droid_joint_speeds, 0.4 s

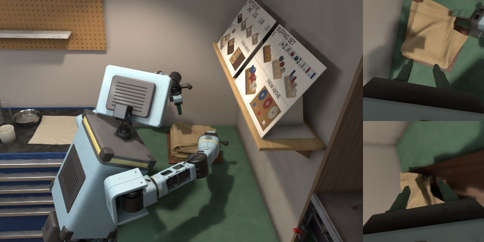R joints 120 -5 -109 49 -81 28 83, 707 141 73, 49 56 -67, -26 -64 -72, 70. L joints 128 51 -74 94 90 -104 24, 558 308 246, 19 -1 -98, -31 -95 -5, 50. Torso joints 376. Base. Camera -190 -1099 1241, 40 73 -56, 89 -45 4

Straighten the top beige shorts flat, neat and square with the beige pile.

[-0.14, -0.28, 0.19, -0.54, 0.16, 0.14, -0.40, 0.37, 0.00, 0.00, 0.00, 0.00, 0.00, 0.00, 0.00, 0.54, 0.000, 0.000, 0.000, 0.000]
